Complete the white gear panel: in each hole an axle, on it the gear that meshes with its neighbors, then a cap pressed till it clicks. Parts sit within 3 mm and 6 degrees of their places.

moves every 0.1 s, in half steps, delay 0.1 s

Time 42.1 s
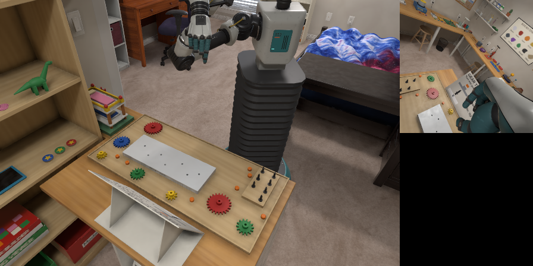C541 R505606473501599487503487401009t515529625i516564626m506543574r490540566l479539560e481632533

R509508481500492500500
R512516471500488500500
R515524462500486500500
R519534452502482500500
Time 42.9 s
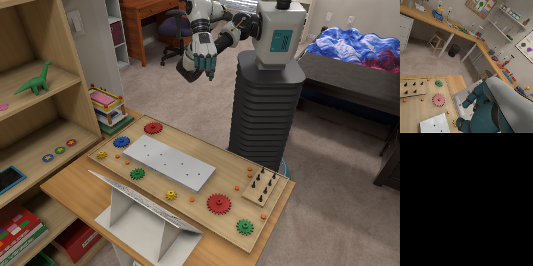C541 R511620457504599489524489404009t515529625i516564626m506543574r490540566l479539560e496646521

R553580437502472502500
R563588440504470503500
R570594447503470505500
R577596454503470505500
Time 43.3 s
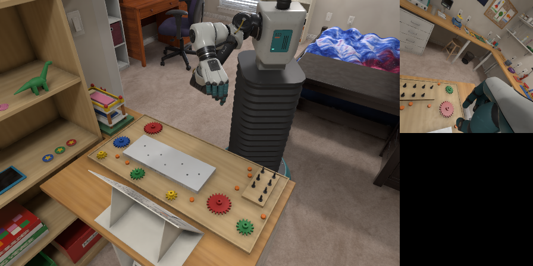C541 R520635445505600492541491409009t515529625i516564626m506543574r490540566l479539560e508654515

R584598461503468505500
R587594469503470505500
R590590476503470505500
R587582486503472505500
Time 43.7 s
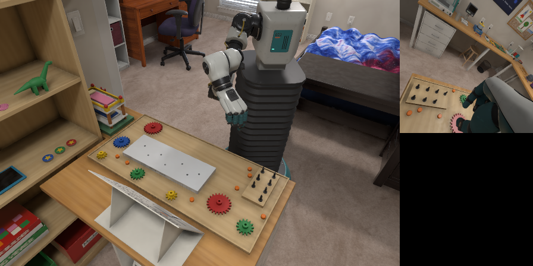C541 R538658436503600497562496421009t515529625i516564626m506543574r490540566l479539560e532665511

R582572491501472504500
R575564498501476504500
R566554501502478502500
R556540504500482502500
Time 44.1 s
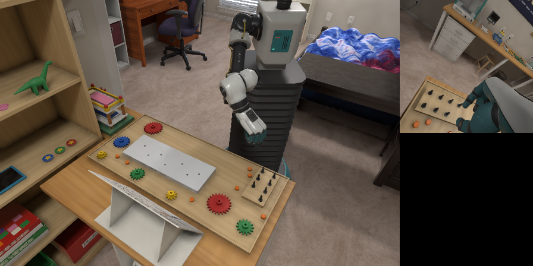C541 R552672433501600499574499433009t515529625i516564626m506543574r490540566l479539560e543668512

R542528504500488502500
R528516504500492502500
R514506504
hold
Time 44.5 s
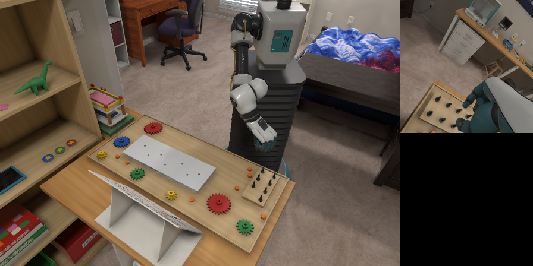C541 R561679434500600500580500440009t515529625i516564626m506543574r490540566l479539560e550670513

hold
hold
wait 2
R503492505
hold
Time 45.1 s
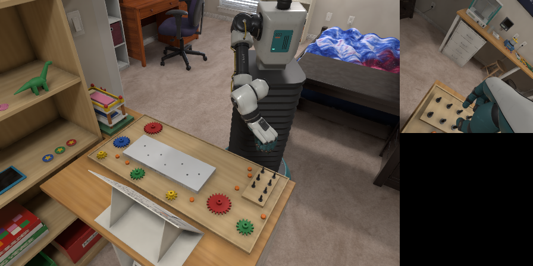C541 R561679434500600500581500441009t515529625i516564626m506543574r490540566l479539560e551670513

R504494503
hold
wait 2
R514506502
R526518502
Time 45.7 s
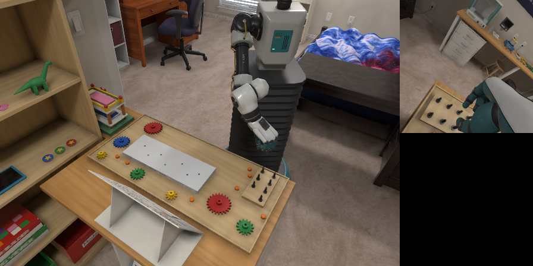C541 R562678434500600500581500441009t515529625i516564626m506543574r490540566l479539560e552670513

R540532501500498500500
R551540499500496500500
R557554498500494500500
R557564500500494500500
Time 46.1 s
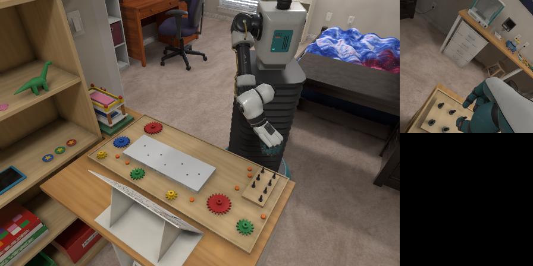C541 R568685433500600500581500442009t515529625i516564626m506543574r490540566l479539560e557671515

R546566500500496500500
R532558500500498500500
R516548502
R508536503
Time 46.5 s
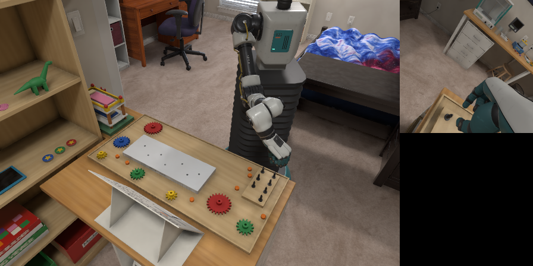C541 R578699433500600501583500445009t515529625i516564626m506543574r490540566l479539560e564674518

R502518502
hold
hold
hold
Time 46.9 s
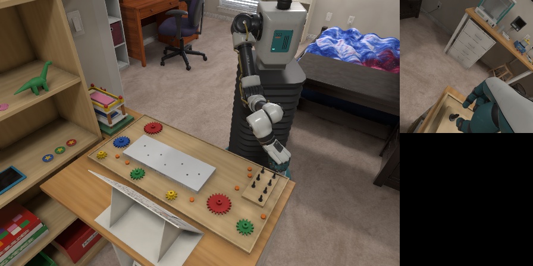C541 R578703433500600501583500445009t515529625i516564626m506543574r490540566l479539560e564675519

R502518500t500501500i500499500
R500538500
R500546502500498500500
R500532500
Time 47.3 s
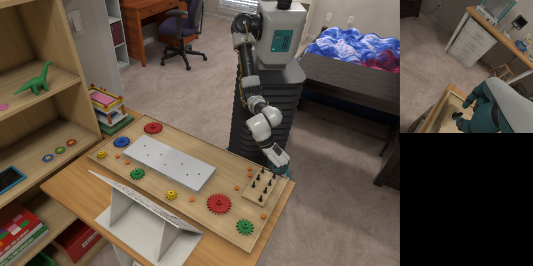C541 R578709433500600501583500445008t515530625i516564626m506543574r490540566l479539560e563675520

R502516502
R502504502
hold
hold
Rt500506500i500494500
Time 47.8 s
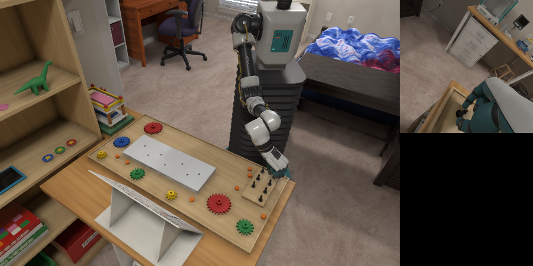C541 R578712432500600501584500445008t515530625i516563626m506543574r490540566l479539560e563676520

hold
Rt500506500i501494500
Rt500505500i501493500
Rt500505500i501494500
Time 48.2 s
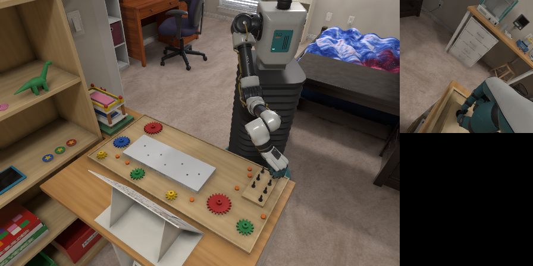C541 R578712432500600501584500445000t515536625i516558626m506543574r490540566l479539560e563676521

Rt500502499i500497499
Rt500506498i501493497m500500499r500500499l500500499
Rt501511495i502489495m500500497r500500497l501500497
R502494502t501514495i502490495
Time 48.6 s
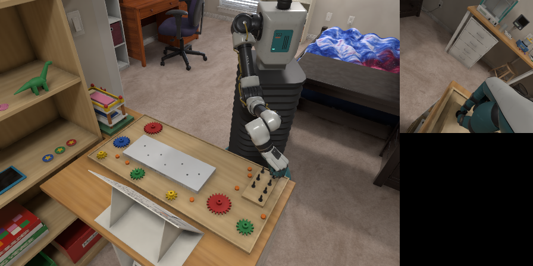C541 R578712432500600501584500445000t515536625i516554626m506543573r490540565l479539558e563676520

R502482502m500500497r500500497
R500464502500502500500t501512496m500500497r500500497l501500497
R486446502498506500500m500500497
R466438501498510500500
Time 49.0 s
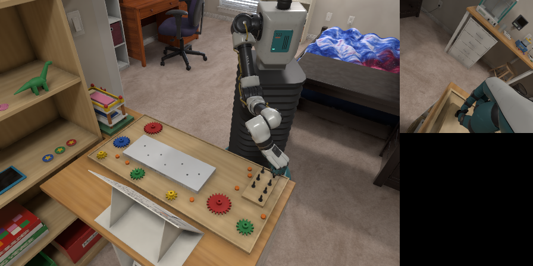C541 R578708433500600500583500444000t515538624i517556626m506544570r490540562l479539555e563676520

R437446502500516500500t501510497m500500497r500500497l500500498
R413460500500522500500
R399476502500526498500
R395484504498528498500m500500497r500501498l500501498
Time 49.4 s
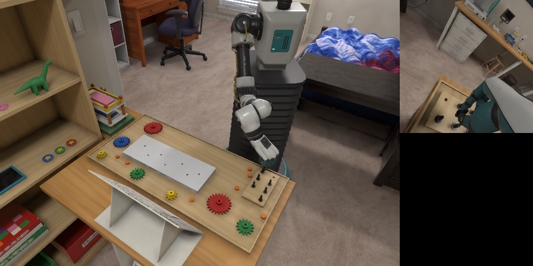C541 R561698433501600500574499433000t515538624i517556626m506544567r490540559l479539553e552677520

R395492504498530500500
R395494502498530500500
R397498502500532500500t502511497m500501498r500501499l500501499
R395496502498532500500
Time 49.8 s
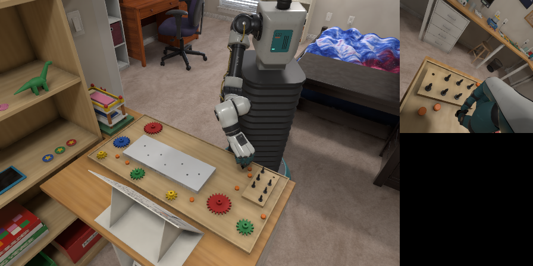C541 R539698433501600498558498418000t515538624i517556626m506544564r490541557l479540551e535679525

R397498504498530500500
R397498504498530500500r499501499l500501500
R397500504498528500500
R401504503498524500500
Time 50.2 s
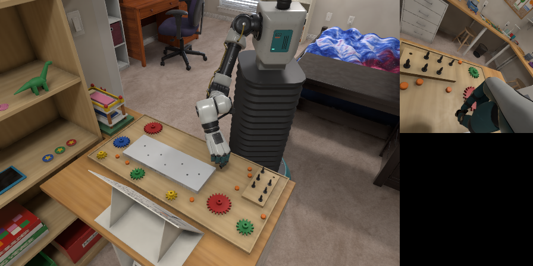C541 R517698434502600497539497408000t516538624i517556626m506545563r490542556l478542551e520677530

R413508502498518500500
R427514502500514500500
R453520502500510500500
R477522503
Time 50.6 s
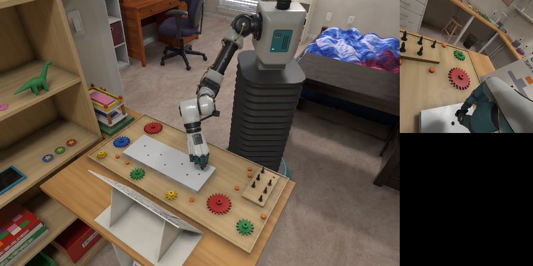C541 R502701434502600497529496404000t516538624i517556626m506545563r490542556l478542551e511674533

R494516503
R500504502
hold
hold
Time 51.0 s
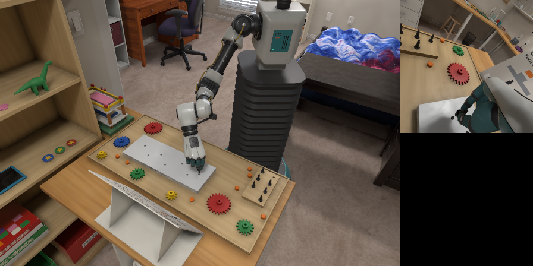C541 R501704434502600497529496404000t516538624i517556626m506545563r490542556l478542551e511674534

hold
R502504502503500505500
R501512504507500507500
R503514505507500507500
R504512503
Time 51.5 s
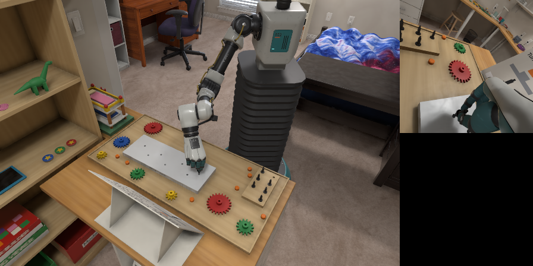C541 R501706435499600500529501404000t516538624i517556626m506545563r490542556l478542551e513675532

R502508502
R502506502
R502502502
hold
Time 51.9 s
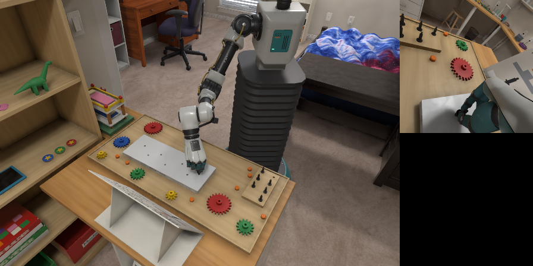C541 R501709435498600501529501404000t516538624i517556626m506545563r490542556l478542551e514675532

hold
hold
R502502502
R502508502
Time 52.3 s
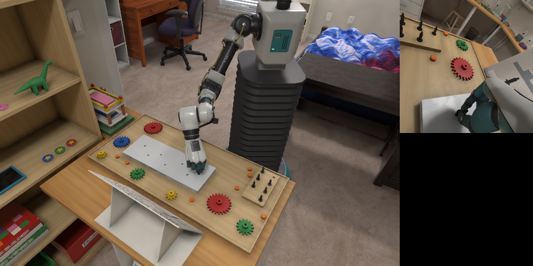C541 R501709435498600501529501404000t516538624i517556626m506545563r490542556l478542551e514675532

R502510502
R502506502
hold
hold
